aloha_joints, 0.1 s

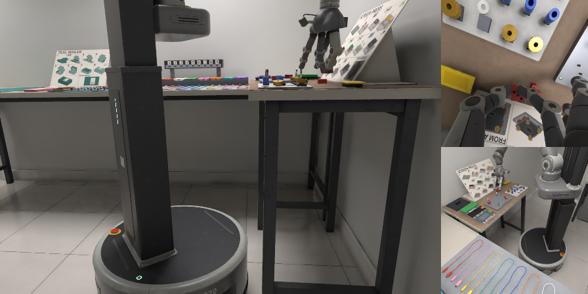R joints 56 38 21 111 -33 41 -101, 457 -320 910, 1 -1 -100, 35 94 0, 7, tips 0 -17 175, 30 114 166, 0 13 178, -30 113 166. Torso joints 817. Base. Camera -380 -998 909, 51 82 -26, 85 -53 -2
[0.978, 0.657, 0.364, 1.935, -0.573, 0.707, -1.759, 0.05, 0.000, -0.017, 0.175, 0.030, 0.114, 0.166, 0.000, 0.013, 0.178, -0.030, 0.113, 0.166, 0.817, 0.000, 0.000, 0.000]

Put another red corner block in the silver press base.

[0.917, 0.573, 0.337, 1.962, -0.502, 0.757, -1.560, 0.00, 0.000, -0.010, 0.173, 0.030, 0.106, 0.171, 0.000, 0.002, 0.173, -0.030, 0.105, 0.171, 0.816, 0.000, 0.000, 0.000]
